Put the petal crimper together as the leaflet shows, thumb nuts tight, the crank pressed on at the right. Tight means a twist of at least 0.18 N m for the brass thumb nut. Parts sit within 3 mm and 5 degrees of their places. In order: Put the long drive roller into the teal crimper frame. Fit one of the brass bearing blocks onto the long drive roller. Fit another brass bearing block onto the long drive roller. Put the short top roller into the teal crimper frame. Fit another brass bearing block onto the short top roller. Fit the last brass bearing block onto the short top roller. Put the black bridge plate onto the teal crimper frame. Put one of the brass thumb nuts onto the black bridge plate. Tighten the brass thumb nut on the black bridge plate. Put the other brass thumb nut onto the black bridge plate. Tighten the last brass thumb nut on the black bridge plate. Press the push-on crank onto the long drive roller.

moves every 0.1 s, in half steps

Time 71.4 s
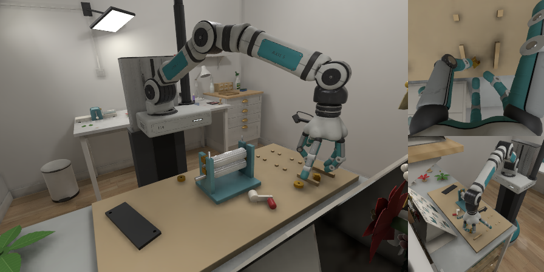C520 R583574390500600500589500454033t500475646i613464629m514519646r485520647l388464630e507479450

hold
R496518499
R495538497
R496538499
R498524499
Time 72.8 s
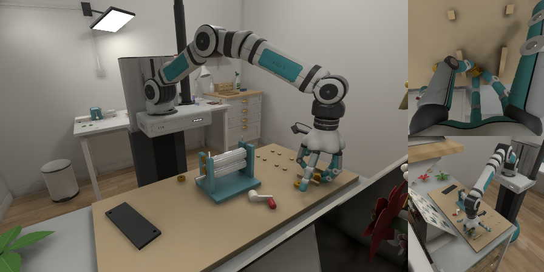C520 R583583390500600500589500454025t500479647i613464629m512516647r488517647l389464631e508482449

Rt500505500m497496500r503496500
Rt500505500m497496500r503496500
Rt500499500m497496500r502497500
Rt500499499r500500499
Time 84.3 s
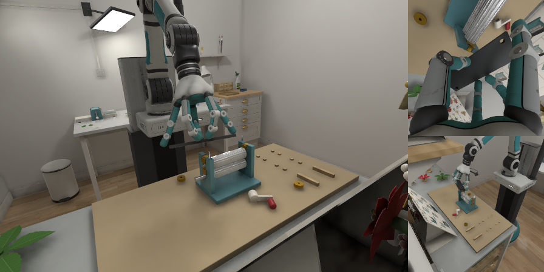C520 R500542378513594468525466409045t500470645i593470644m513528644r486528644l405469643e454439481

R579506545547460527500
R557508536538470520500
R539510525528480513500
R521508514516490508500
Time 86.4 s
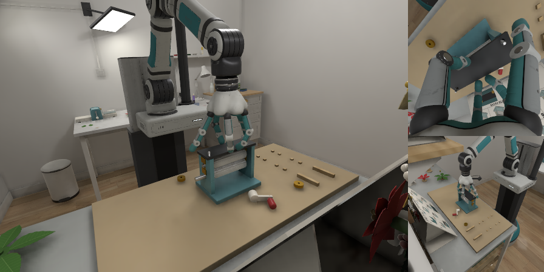C520 R516553388501600501551500414046t500470645i595469643m512528644r487529644l403468642e467446465

Rt500480502i516495488m514514503r484512503l484495487
Rt500477502i512496490m517513502r484513502
Rt500486501m510507501r492507501
Rt500496500i503499497m505502500l496499496
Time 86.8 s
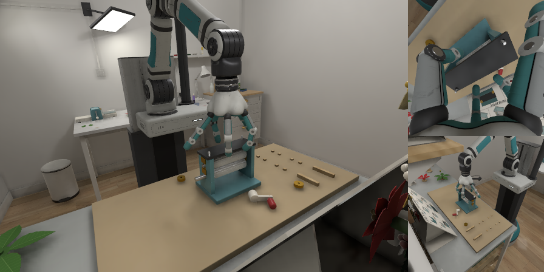C520 R516553388501600501551500414084t500449646i611464631m529540647r471540646l389464631e467446465

R498484501t500501500l498499498
R498458501l498499498
R496452501l497499497
R496474501l498500498
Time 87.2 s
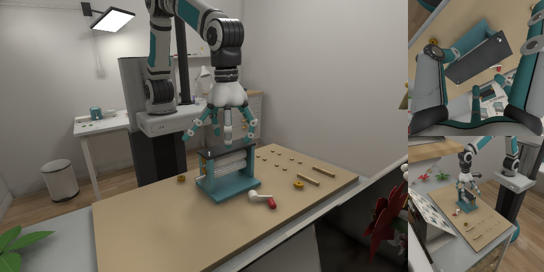C520 R515547388501600501551500414085t500449646i612463629m529541647r471540647l388463630e465444467

hold
Rl498500498
Rl497499497
Rt500499501i499500501m501502500r499502500l498499498
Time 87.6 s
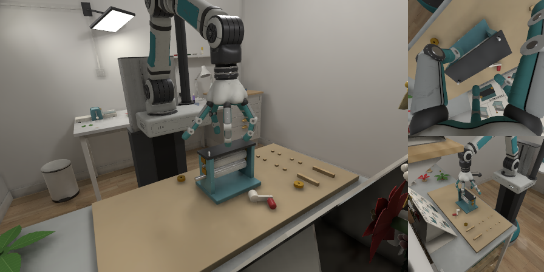C520 R515546388501600501551500414084t500449646i612463629m529541647r471540647l389464631e465444467

Rt500489503i493502506m507509502r493509502l505501504
Rt500477504i483506513m515521503r485521503l515505511
Rt500466500i477508515m520528500r480528500l523507514
Ri479507512m517524497r483524497l519506510
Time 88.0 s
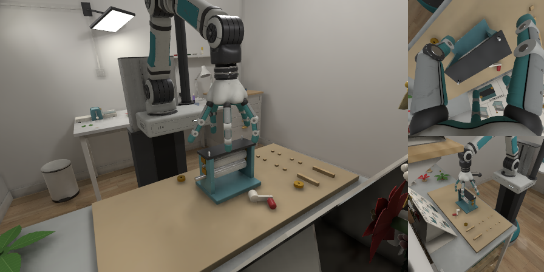C520 R515546388501600501551500414129t500428650i599468640m543559650r458559650l402468642e465444467

Rt500482497m510514497r490514497l512504505
Rt500491498
hold
Rt500500499
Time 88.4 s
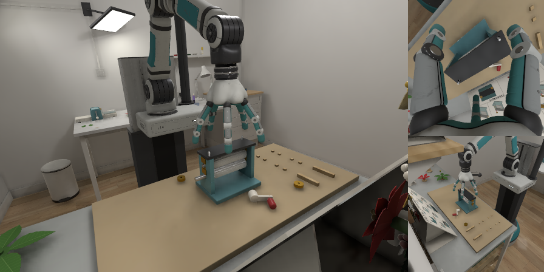C520 R515546388501600501551500414158t500409647i586472646m553573647r447573647l414472646e465444467

R506488502491494496500t500505500i496501501m498497500r502497500l504501500
R522472504478482488500t500509500i492502500m496494500r504494500l507502500
R543458503464468480500t500510500i490503500m494492500r506492500l509503500
R564454500446452476500t500510500i489503500m494492500r506492500l510503500
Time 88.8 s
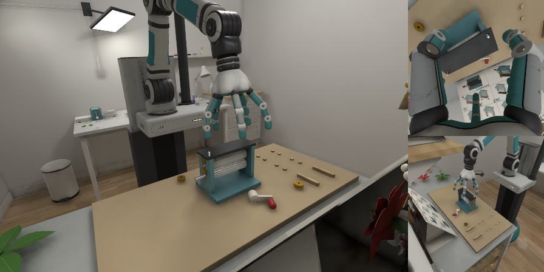C520 R523540387513597482564478427146t500419647i577475647m548566647r453565647l422475647e462442475

R578464494438440478500t500508500i490503500m494492500r506491500l510503500
R588484488438434484500t500506500i490504500m494491500r506491500l510503500
R591518484443428496500t500505500i489504500m494492500r506491500l511504500
R589550484449424512500t500506500i489504500m494492500r506491500l511504500
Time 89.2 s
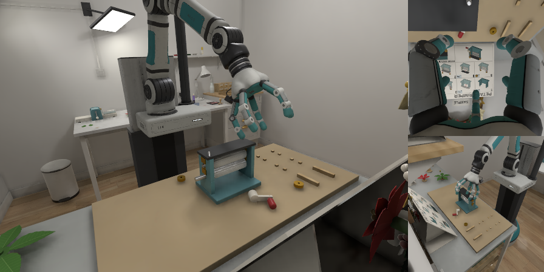C520 R540538384535583457584452475126t500426647i566479647m541557647r459556647l433478647e460440481

R580574486464424526500t500507500i489503500m494492500r507491500l511504500
R569586489481426541500t500508500i489503500m494491500r507491500l511503500
R560588493499432549500t500508500i489504500m494491500r507491500l511503500
R550584497515440552500t500508500i489504500m494491500r507491500l511503500
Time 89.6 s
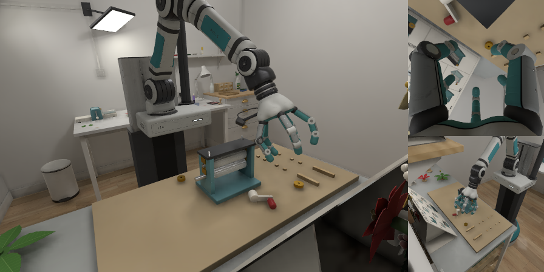C520 R558558382531589468591481536101t500437647i552483647m534546647r467545647l447483647e475447467

R542578499524448550500t500509500i489504500m493491500r507491500l511504500
R533568500529456547500t500509500i489504500m493491500r507490500l511504500
R527558501529466539500t500509500i488504500m493490500r507490500l512504500
R518544501524478527500t500509500i488504500m493490500r507490500l512504500
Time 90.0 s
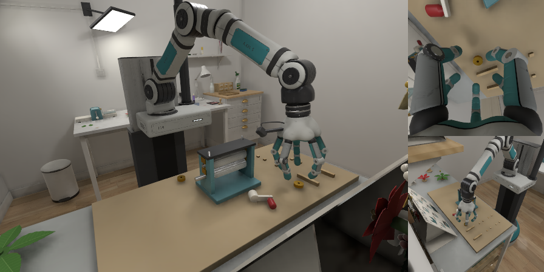C520 R565573382506600494579499561076t500447647i539487647m526535647r475534647l460487647e493464452

R508530502516488517500t500510500i488504500m493490500r507490500l512504500
R501514502508494508500t500511500i488504500m493490500r507490500l512504500
R499504502503498503500t500512499i494502499m493490499r504495499l506502499
R500500500t500512499i495502499m496495499r504495499l506502499
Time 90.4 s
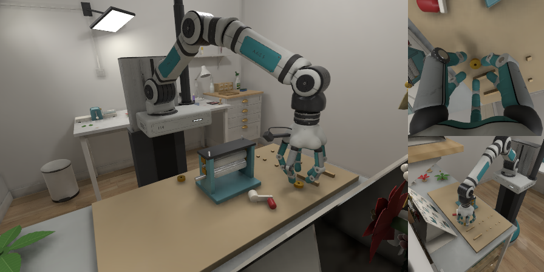C520 R566576383500600500577500564050t500461647i528491647m518524647r482524647l472491647e498472448

R498500499500500500500t500511500i497501500m497496500
Rt500509500i499500500m499499500r501499500l501500500
Rt500507497i488504495m492489495r508489495l512504495
Rt500501500i499500500m499499500r500499500l501500500
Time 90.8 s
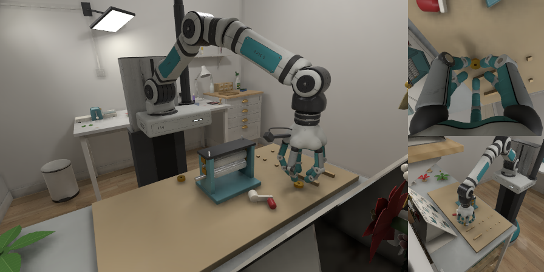C520 R566576383500600500577500564038t500471646i524492646m515521646r485521646l475492646e498472447

R498502499t500502501
R496516499t500507498i493502497m495494496r504494497l506502497
R496528499t500499500i503499501m502502501r498502501l497499501
R496528499t500500501
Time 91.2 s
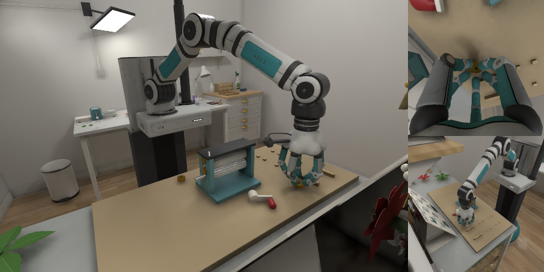C520 R566581382500600500577500564030t500474645i520493645m512517645r487517645l479493644e499474447

R498522499t500498502l494498503
R498510501m502503501
hold
hold
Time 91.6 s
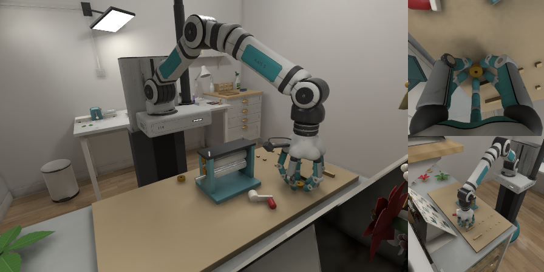C520 R566583382500600500577500564037t500473647i525492646m516521647r484521646l475492647e500475446

hold
R498500499t500503500i498500500m498498500r501499500l502501500
R498502499t500505500i496501500m497496500r503497500l505502500
R498502501t500505500
Rt500505500i496502500m497496500r503497500l505502500
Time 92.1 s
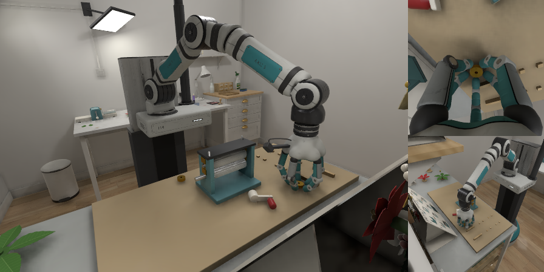C520 R566584382500600500577500564031t500477647i523492646m514519647r485520646l477493647e500475446

Rt500505500i496502500m497496500r503497500l505502500
Rt500505500i496502500m497496500r502497500l505501500
Rt500501500i495501500m498498500r502496500l505501500
Rt500500499i495501500m500500499r499500500l506502500
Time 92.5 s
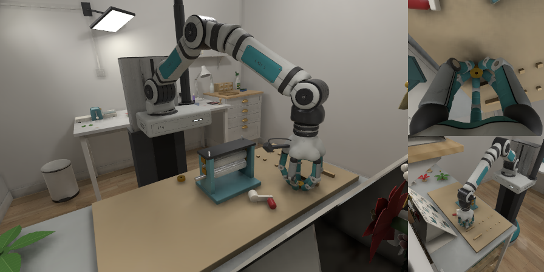C520 R566584382500600500577500564024t500481648i519494647m512516648r488517647l482494647e500475446

Rt500506497i495501497m496494496r503496497l505502497
R496488499t500511495i489504493m492488493r507491494l512504493
R496476501499498498500t500514493i485505490m489485490r510487491l516505489
R493458502490494491500t500510495i488504493m491488493r508489494l513503492
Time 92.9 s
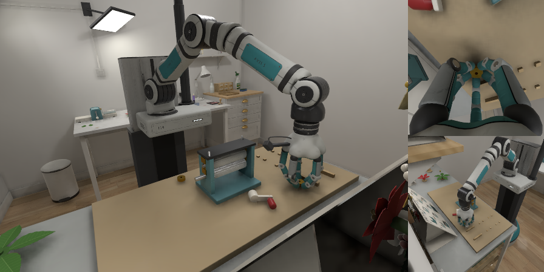C520 R566581382501600500576500565021t500483646i517494646m511516647r489516646l483496647e499474446

R491446504482488483500i489504494
R484436506469478475500
R477434508460468471500
R472430513454460471500i488505493m491487492r508489492l514503492
